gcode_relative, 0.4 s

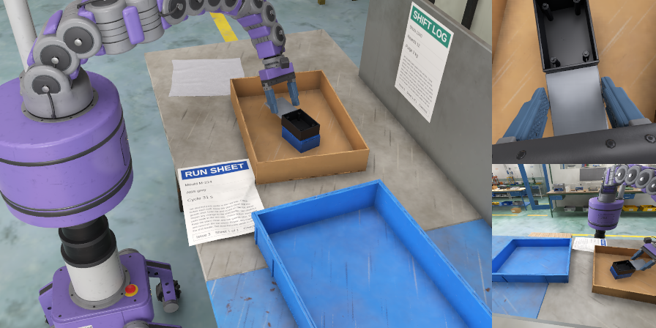R 656 131 83, 14 -48 -87, -96 -29 1, 69. Base. Camera 207 -1153 978, 19 74 -64, 97 -25 -1

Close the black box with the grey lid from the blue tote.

G91 G1 X1.2 Y-5.4 Z0.2 A0.0 B0.0 C0.0 S58.9
